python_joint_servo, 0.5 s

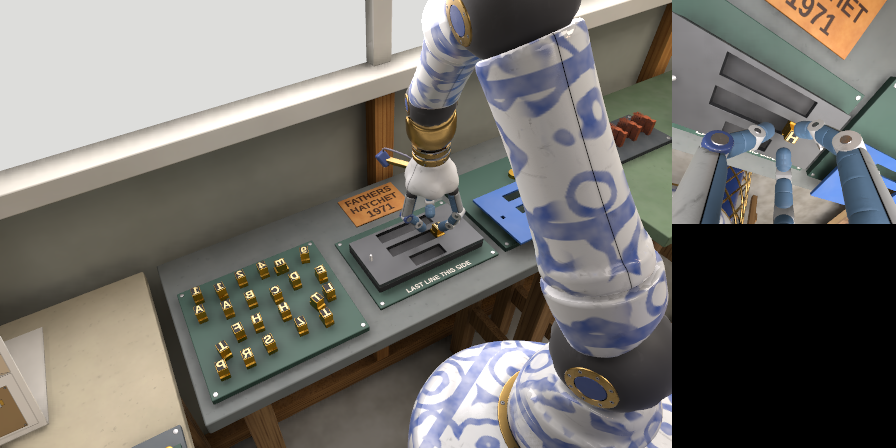R joints 4 26 -34 119 14 38 69, 382 -230 52, -4 -9 -100, -41 -91 9, 26, tips 0 -20 147, 19 10 147, -19 10 147. Torso joints 528. Base. Camera 89 346 665, 49 -53 -69, -78 -63 -6
arm.servo_j([0.063, 0.455, -0.587, 2.081, 0.250, 0.670, 1.199])
arm.gripper.move(0.026)
arm.move_thumb(0.000, -0.020, 0.147)
arm.move_index(0.019, 0.010, 0.147)
arm.move_middle(-0.019, 0.010, 0.147)
torso.move(0.528)
base.move(0.000, 0.000, 0.000)

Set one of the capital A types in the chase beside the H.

arm.servo_j([-0.186, 0.469, -0.566, 2.038, 0.251, 0.721, 1.474])
arm.move_index(0.019, 0.011, 0.147)
arm.move_middle(-0.019, 0.011, 0.147)
